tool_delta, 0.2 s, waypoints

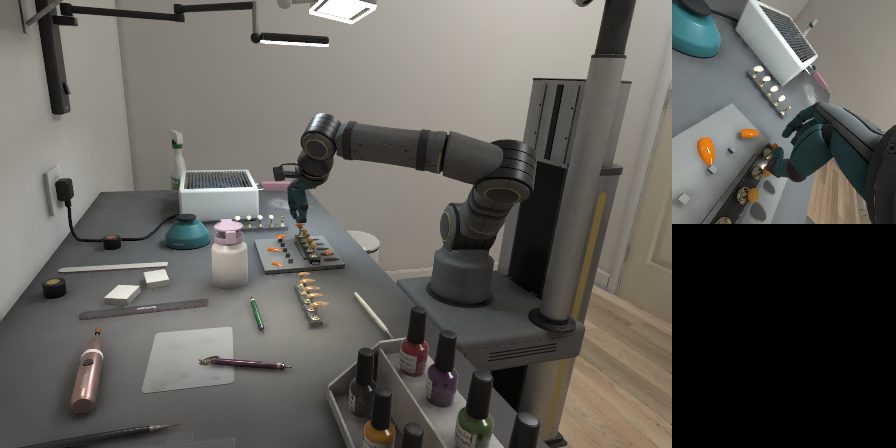R -68 290 889, 0 100 0, -35 0 94, 9, tips 15 24 91, 15 55 92, 5 36 62. Base. Camera 1093, 1 31 95, 100 -4 0

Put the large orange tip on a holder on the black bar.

R525503512498501454499t500500500i500500500m500500500 B500499500
